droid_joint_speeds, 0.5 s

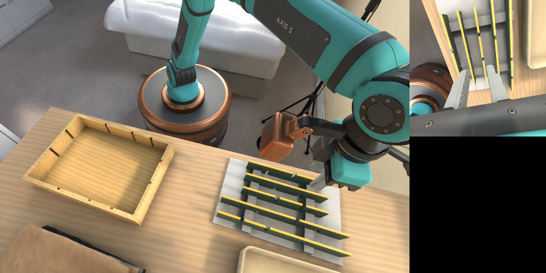R joints -32 21 69 0 90 130, 751 427 209, 0 0 -100, 99 -14 0, 29. Camera 950 201 616, -55 -4 -84, -11 99 3

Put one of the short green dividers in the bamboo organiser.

[0.00, 0.00, 0.07, -0.01, -0.08, 0.03, 0.74]
